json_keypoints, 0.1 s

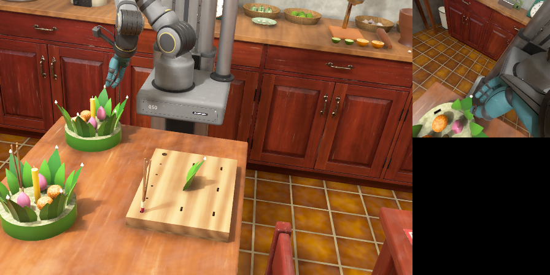R 266 -158 140, 34 -34 -88, -92 5 -38, 18, tips 12 24 104, 18 54 105, 3 54 105. Camera 1451 230 678, -87 -6 -49, -12 99 9
{"arm": {"points": [224.4, -117.2, 245.0, 282.9, -158.6, 146.9, 248.3, -156.8, 132.7], "thumb": [12.3, 24.0, 104.4], "index": [17.7, 54.0, 105.2], "middle": [3.3, 54.2, 104.9]}}

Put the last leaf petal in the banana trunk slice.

{"arm": {"points": [249.5, -90.0, 262.9, 305.4, -129.5, 162.5, 271.5, -120.6, 147.4], "thumb": [12.4, 23.5, 104.4], "index": [17.7, 54.4, 105.2], "middle": [3.3, 54.7, 104.8]}}
